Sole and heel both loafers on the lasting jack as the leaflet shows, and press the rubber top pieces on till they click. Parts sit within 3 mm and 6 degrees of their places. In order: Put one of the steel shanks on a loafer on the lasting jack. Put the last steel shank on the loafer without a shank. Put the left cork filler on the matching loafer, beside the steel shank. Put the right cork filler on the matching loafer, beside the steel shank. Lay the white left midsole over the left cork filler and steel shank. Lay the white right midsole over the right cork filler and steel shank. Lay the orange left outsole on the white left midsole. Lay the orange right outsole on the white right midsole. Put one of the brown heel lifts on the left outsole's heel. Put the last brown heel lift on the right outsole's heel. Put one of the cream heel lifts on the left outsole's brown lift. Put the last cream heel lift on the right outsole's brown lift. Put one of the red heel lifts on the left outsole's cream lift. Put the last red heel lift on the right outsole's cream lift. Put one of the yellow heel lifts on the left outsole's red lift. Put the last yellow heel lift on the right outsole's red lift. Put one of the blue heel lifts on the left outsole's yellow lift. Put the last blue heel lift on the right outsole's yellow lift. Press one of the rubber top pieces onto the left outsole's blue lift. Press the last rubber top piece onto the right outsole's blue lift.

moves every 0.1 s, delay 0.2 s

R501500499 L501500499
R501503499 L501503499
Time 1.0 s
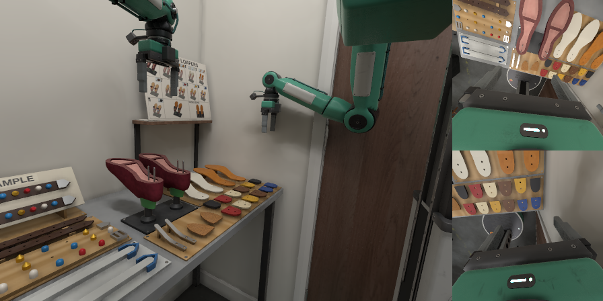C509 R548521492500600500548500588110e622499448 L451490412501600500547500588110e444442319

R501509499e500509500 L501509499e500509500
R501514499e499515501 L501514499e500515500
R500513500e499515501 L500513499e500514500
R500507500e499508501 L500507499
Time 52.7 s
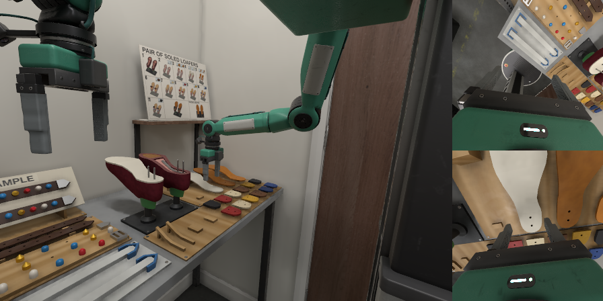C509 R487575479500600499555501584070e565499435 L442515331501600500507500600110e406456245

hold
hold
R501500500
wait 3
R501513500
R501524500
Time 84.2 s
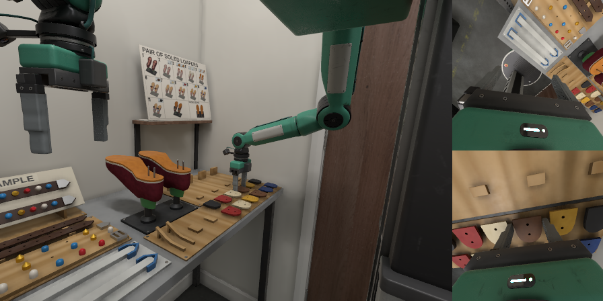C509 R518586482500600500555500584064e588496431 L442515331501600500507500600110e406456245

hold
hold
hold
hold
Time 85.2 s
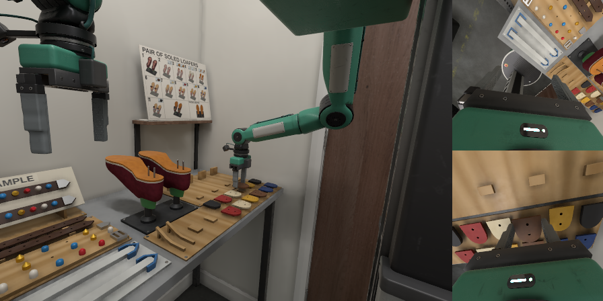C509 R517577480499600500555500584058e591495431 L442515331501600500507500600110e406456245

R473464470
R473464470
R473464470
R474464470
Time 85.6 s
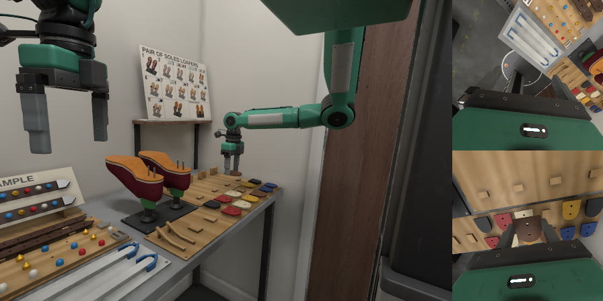C509 R505560468499600500555500584058e589496431 L442516331501600500507500600110e406456245

R473464470
R472468468
R470472466
R467480463
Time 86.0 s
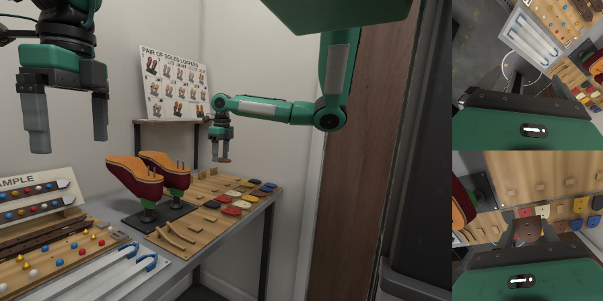C509 R492544455499600500555500584058e580499430 L442516331501600500507500600110e406456245

R466488462
R464496461
R463502460
R463504460
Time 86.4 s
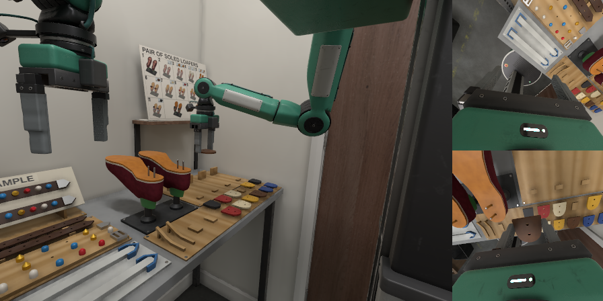C509 R479537442500600500555500584058e568502427 L442516331501600500507500600110e406456245

R464504460
R464505460
R465505461
R468504464
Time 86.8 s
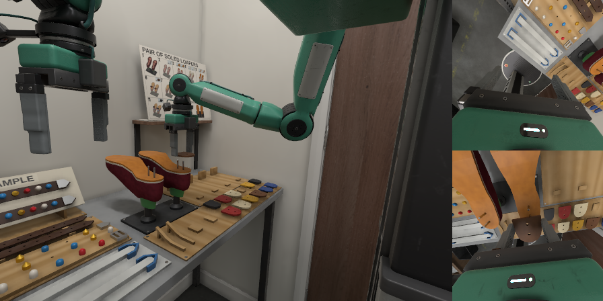C509 R460538422500600500555500584058e547506417 L442516331501600500507500600110e406456245

R473503469
R482502479
R489501487
R495501494
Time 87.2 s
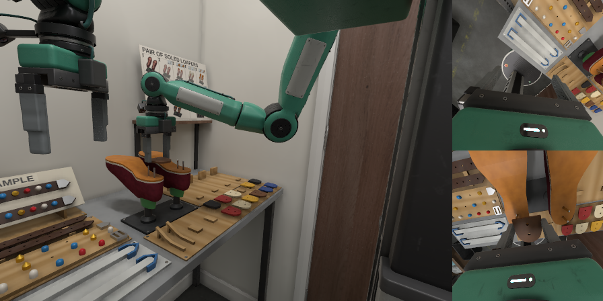C509 R447539409500600500555500584058e537506411 L442516331501600500507500600110e406456245

R499501498
hold
hold
hold
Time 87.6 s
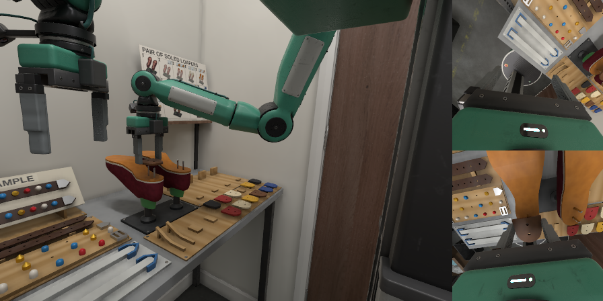C509 R443539406499600500555501584058e534506409 L442516331501600500507500600110e406456245

hold
hold
R502501501
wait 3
R501504500
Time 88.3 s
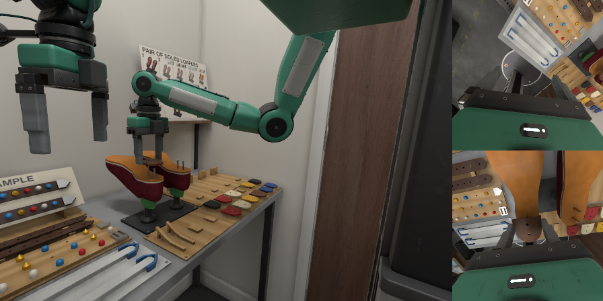C509 R444540406499600500555501584058e534506409 L442516331501600500507500600110e406456245

R501508500
R501508500
R501507500
R501506500
R501506500
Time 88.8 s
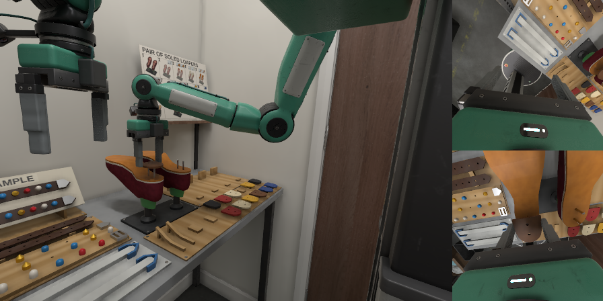C509 R444542406499600500555501584058e535506409 L442516331501600500507500600110e406456245

hold
hold
hold
R501507500
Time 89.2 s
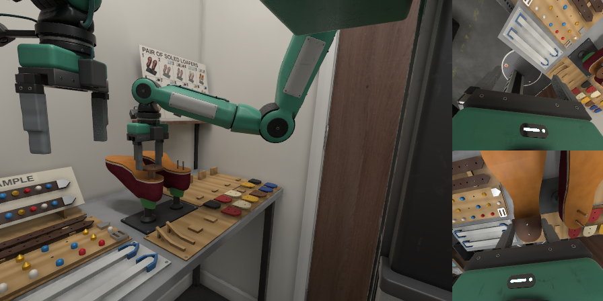C509 R444544406499600500555501584058e535506409 L442516331501600500507500600110e406456245

R501513500
R501515500
R501514500500500500510
R501508500
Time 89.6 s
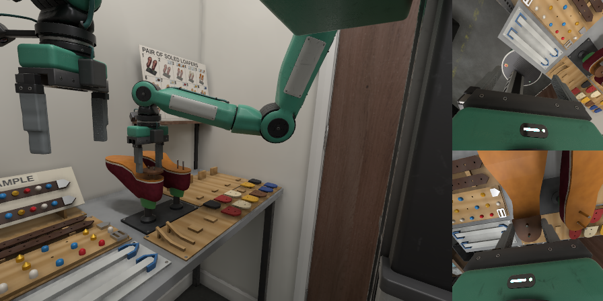C509 R444548406500600500555501584058e536507408 L442516331501600500507500600110e406456245

hold
hold
hold
R501501500
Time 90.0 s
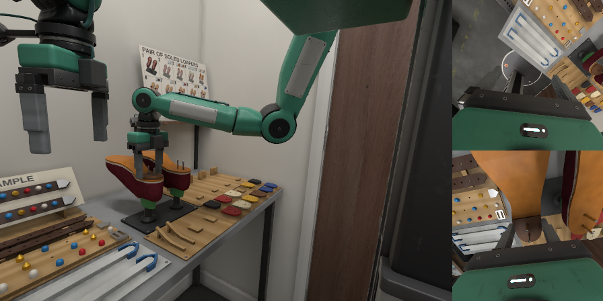C509 R444550406500600500555500584058e536507408 L442515331501600500507500600110e406456245

hold
hold
R501484500
R504469501
R512466508
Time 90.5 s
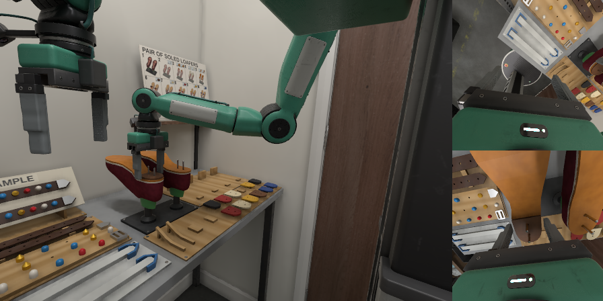C509 R444550406500600500555500584068e536507408 L442516331501600500507500600110e406456245

R522471515
R533483523
R541493529
R545500532
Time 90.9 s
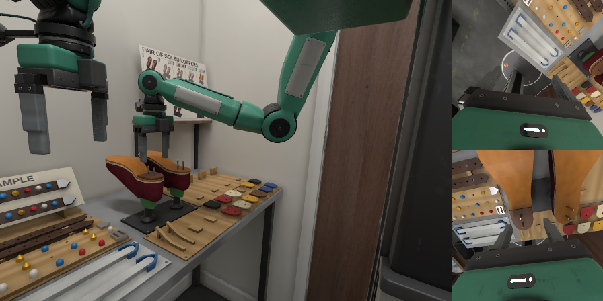C509 R450536411499600500555501584068e542507413 L442516331501600500507500600110e406456245

R544501532
R544501532
R544501531
R544502531
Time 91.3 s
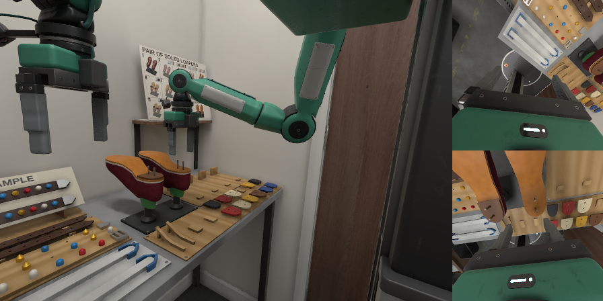C509 R469535424499600500555501584068e561506420 L442515331501600500507500600110e406456245

R544503531500500500497
R544508531
R542514530
R539522528
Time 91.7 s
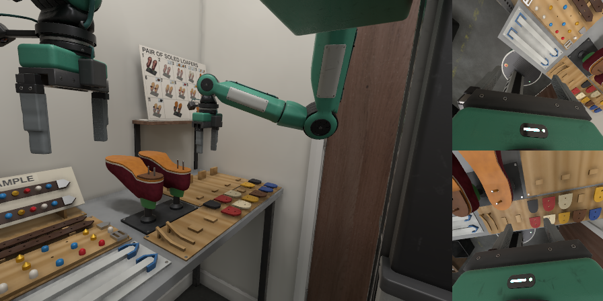C509 R489536438499600499555501584065e581501425 L442516331501600500507500600110e406456245

R537528527
R536532525
R535534525
R534534524
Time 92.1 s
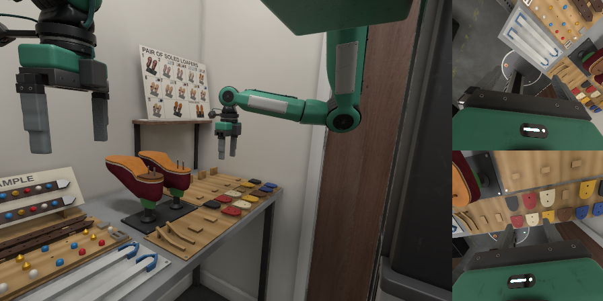C509 R506546450499600499555501584065e597495426 L442516331501600500507500600110e406456245

R534534524
R534534524
R533533523
R530531521
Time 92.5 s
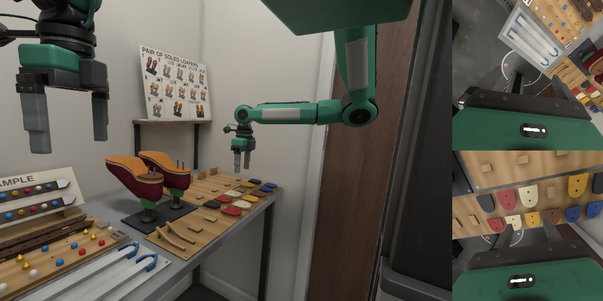C509 R521561460499600499555501584065e606491425 L442515331501600500507500600110e406456245

R526526518
R519518513
R511511507
R505505503
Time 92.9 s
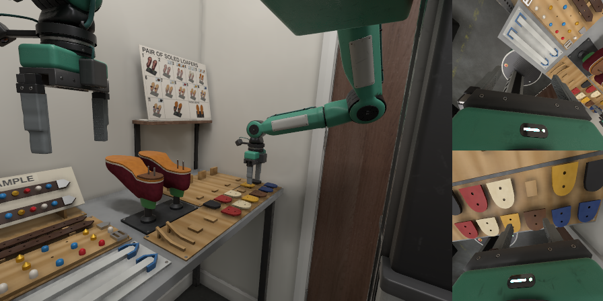C509 R534574469500600499555501584065e610489425 L442515331501600500507500600110e406456245

R502502500
hold
hold
hold
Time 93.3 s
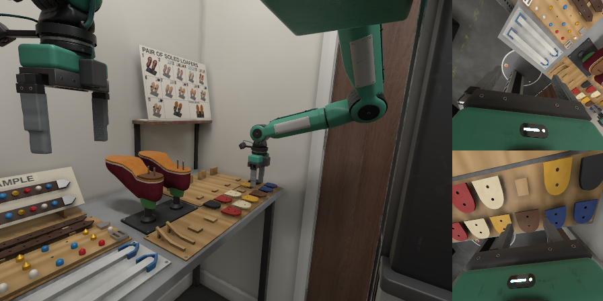C509 R536576470500600500555501583065e610489425 L442515331501600500507500600110e406456245

hold
hold
R500500499
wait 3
R500513500
R500524500
R500524500500501500500
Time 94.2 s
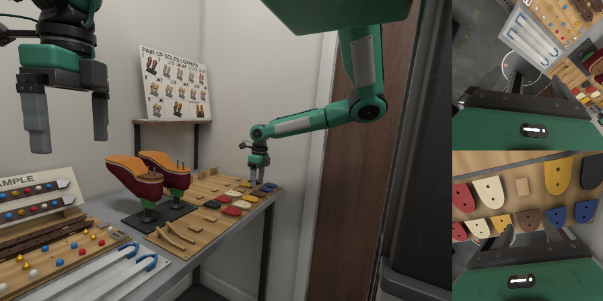C509 R535578470499600500555501584065e609490425 L442515331501600500507500600110e406456245

R500518500
R501510499
hold
hold
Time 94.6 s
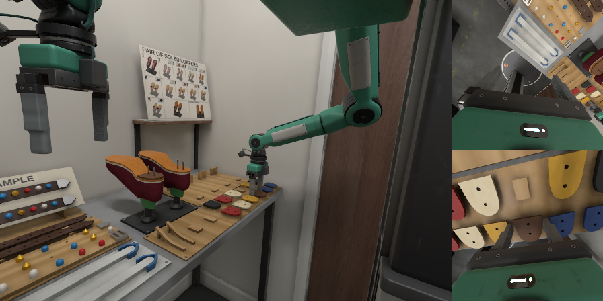C509 R535586470500600499556501583065e605492424 L442515331501600500507500600110e406456245

R501500499500500500483
hold
hold
hold
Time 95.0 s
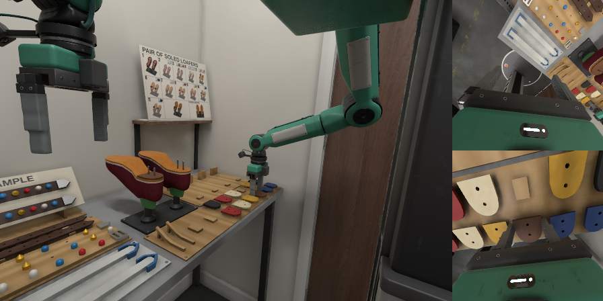C509 R535585470500600499556501583058e606492424 L442515331501600500507500600110e406456245

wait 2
R498486498
R493470495
R483464489
R471465482
R464466479
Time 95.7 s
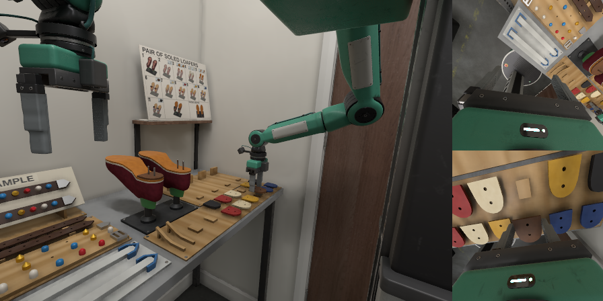C509 R533577469500600500556500583058e608490425 L442515331501600500507500600110e406456245

R463466479
R464466479
R464466479
R464466479
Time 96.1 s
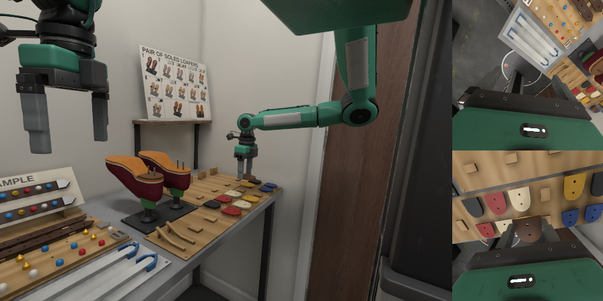C509 R517561460500600500556500583058e601493426 L442516331501600500507500600110e406456245

R463467478
R462468478
R461470477
R458477476
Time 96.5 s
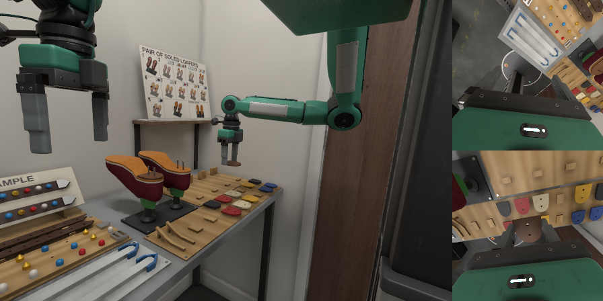C509 R500546452499600500556501583058e588498428 L442516331501600500507500600110e406456245

R456486474
R454495474
R455502474
R458505475
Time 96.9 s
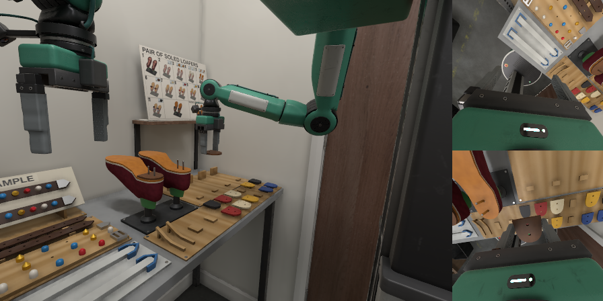C509 R481537441500600499556501583058e568502427 L442516331501600500507500600110e406456245

R464505479
R475504485
R485503491
R494502496
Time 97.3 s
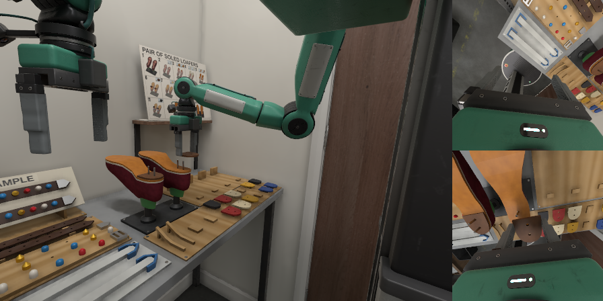C509 R463539432500600499555500583058e552504423 L442516331501600500507500600110e406456245

R499501499
hold
hold
hold
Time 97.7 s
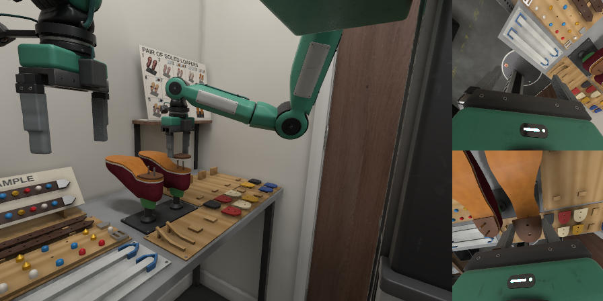C509 R460539431499600499556501583058e550504422 L442516331501600500507500600110e406456245

hold
hold
R502501500
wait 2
R501500500
hold
R501502500
R500506500500501500500
R500508500500502500500
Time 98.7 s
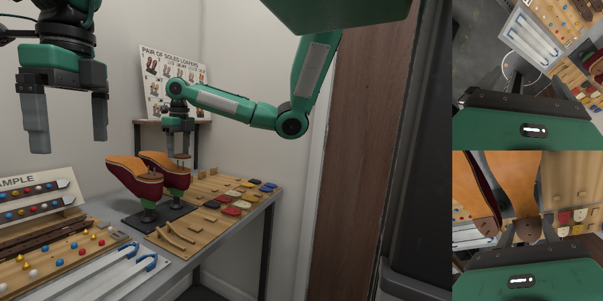C509 R460540431499600499556501583058e551504422 L442516331501600500507500600110e406456245

R501507500
R501506500
R501506500
R501505499
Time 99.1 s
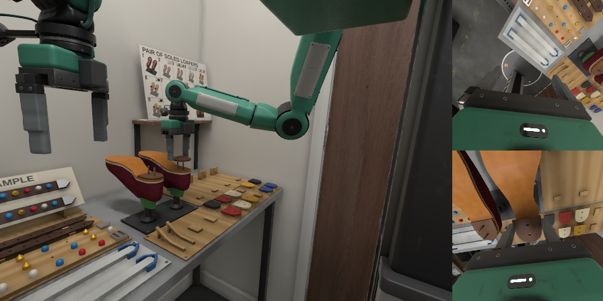C509 R460542431500600499557501582058e551505422 L442516331501600500507500600110e406456245

hold
hold
hold
R501507500
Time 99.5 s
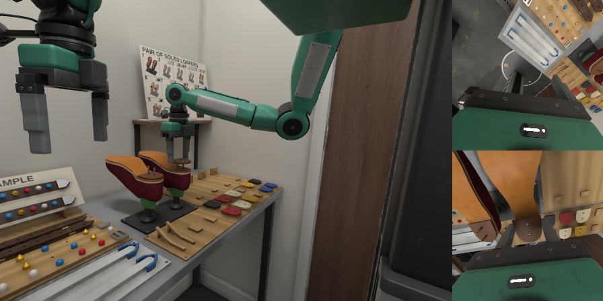C509 R460544431500600499557501582058e551505421 L442516331501600500507500600110e406456245

R501513500
R501515499
R501514499500500500510
R501508500
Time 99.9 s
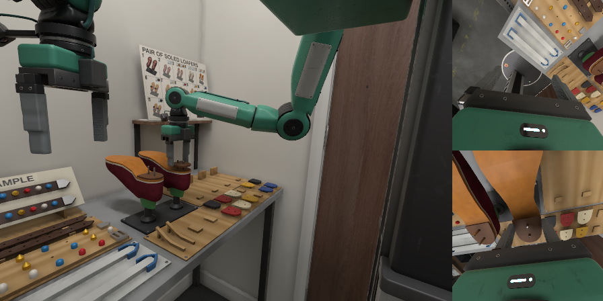C509 R460548431500600499557501582058e551505421 L442516331501600500507500600110e406456245

R501503500
hold
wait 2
R501484500
R504468500
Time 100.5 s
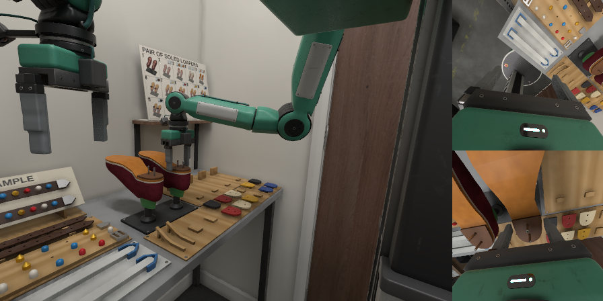C509 R460550431500600499557501582068e552505420 L442516331501600500507500600110e406456245

R515465502
R529471505500499500497
R542483508
R551495510
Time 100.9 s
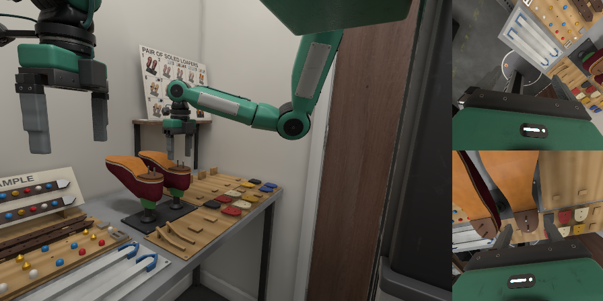C509 R464538432499600499557501582068e556504423 L442516331501600500507500600110e406456245

R556502511
R555506510
R550515509
R545526509500499500497
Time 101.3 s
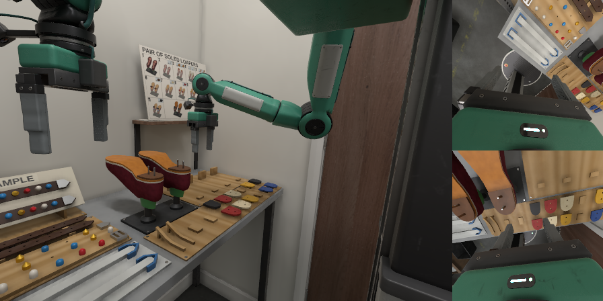C509 R483535435499600499556501583065e573503424 L442516331501600500507500600110e406456245

R537538508500499500497
R529546505
R524549504
R521549504
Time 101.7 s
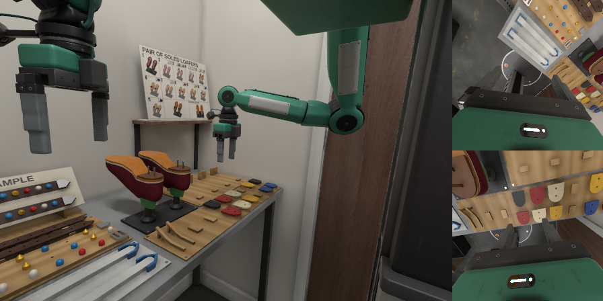C509 R504549439499600499556501583062e597498421 L442515331501600500507500600110e406456245

R519546503
R517539502
R513527502
R507516501
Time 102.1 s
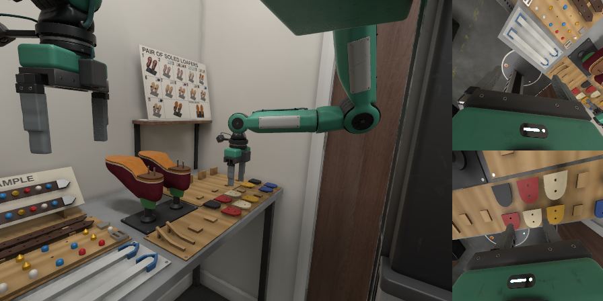C509 R512567440499600499556501583062e601497418 L442515331501600500507500600110e406456245

R503508500
R502503500
R501501500
hold
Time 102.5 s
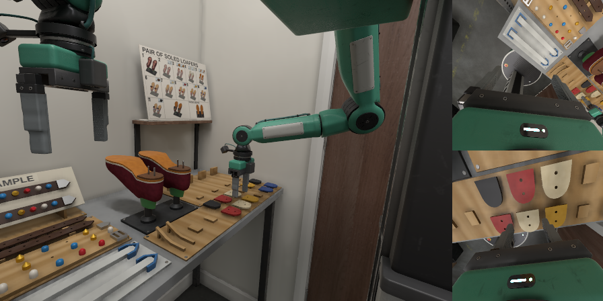C509 R516575440499600499556501583062e602497416 L442515331501600500507500600110e406456245

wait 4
R500500499
hold
hold
hold
R501513500
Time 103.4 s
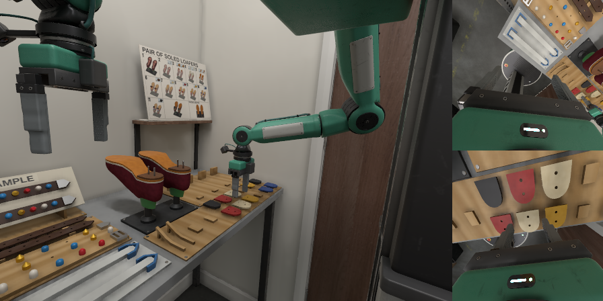C509 R516575440499600499556501583062e602497416 L442516331501600500507500600110e406456245

R500525500
R500524500
R500517499
R501510499
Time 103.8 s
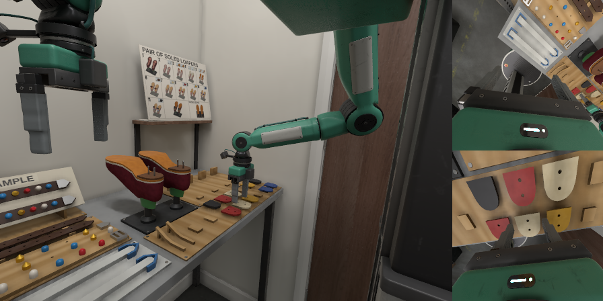C509 R515582441499600499556501583062e600498416 L442515331501600500507500600110e406456245

hold
hold
R501500500500500500483
hold
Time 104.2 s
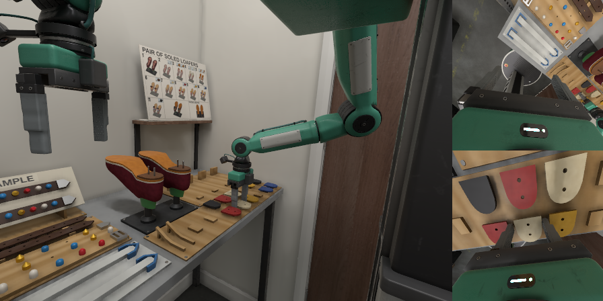C509 R515585440499600499556501583062e599499415 L442515331501600500507500600110e406456245

hold
hold
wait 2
R500486499
R497470498
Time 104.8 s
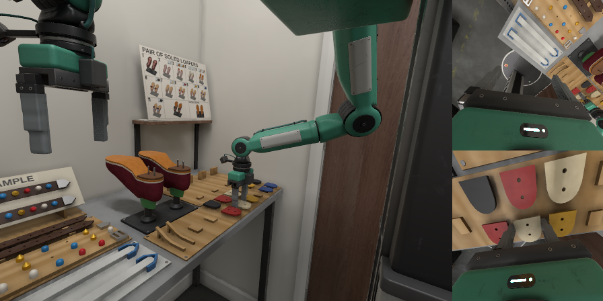C509 R515585440499600499556501583055e599499415 L442516331501600500507500600110e406456245

R490461494
R483457490
R480455489
R479455488e486505502
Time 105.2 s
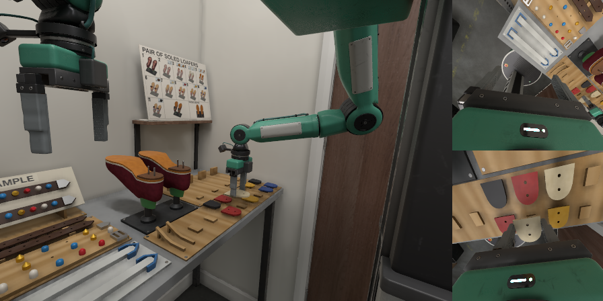C509 R512572439499600499556501583055e601498416 L442515331501600500507500600110e406456245

R479456487
R479456487
R475459486
R470464484
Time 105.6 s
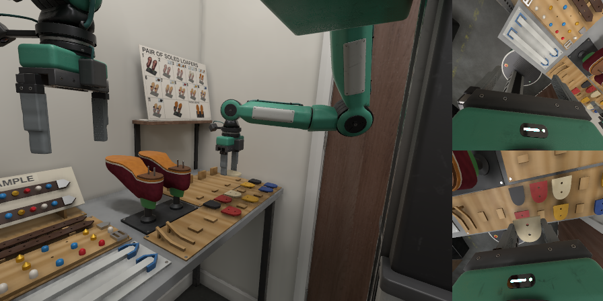C509 R502549434499600499556501583055e593500419 L442515331501600500507500600110e406456245

R464474481
R459484478
R457494477
R456501477
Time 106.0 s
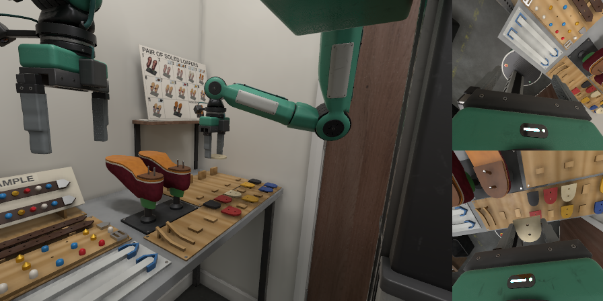C509 R488537427499600499556501583055e581504419 L442516331501600500507500600110e406456245

R455504476
R455504476
R455504476
R457504477
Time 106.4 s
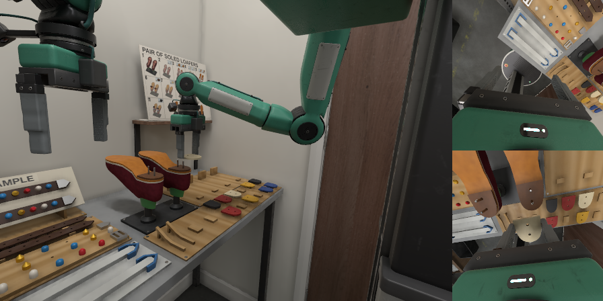C509 R465538416500600499556501583055e554508414 L442515331501600500507500600110e406456245

R461504479
R468503483
R478502488
R487502493
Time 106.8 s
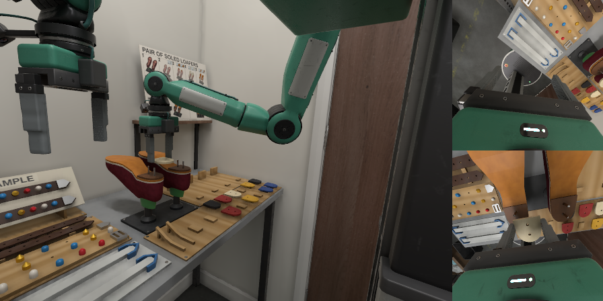C509 R447539408500600499556501583055e537507409 L442516331501600500507500600110e406456245

R495501497
R499501499
hold
hold
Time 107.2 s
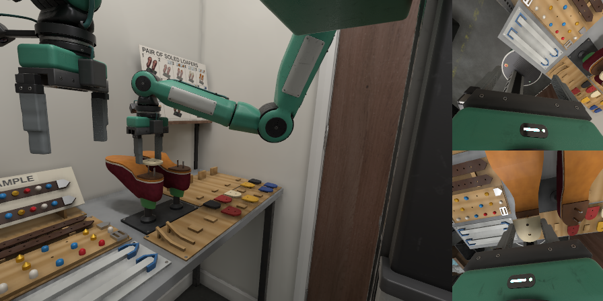C509 R443540406499600499556501583055e534506408 L442516331501600500507500600110e406456245

hold
hold
R502500500
hold
R502500500
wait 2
R501505500500501500500
R501509500500502500500
R501508500
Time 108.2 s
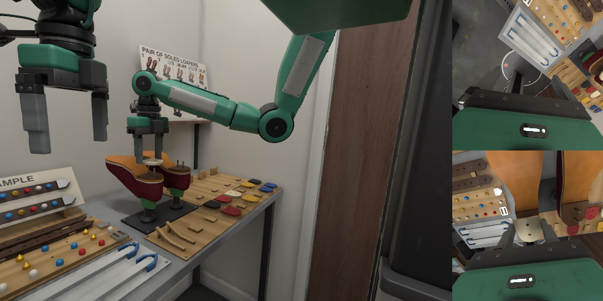C509 R444540406499600499556501583055e534506408 L442516331501600500507500600110e406456245

R501506500
R501506500
R501506500
hold
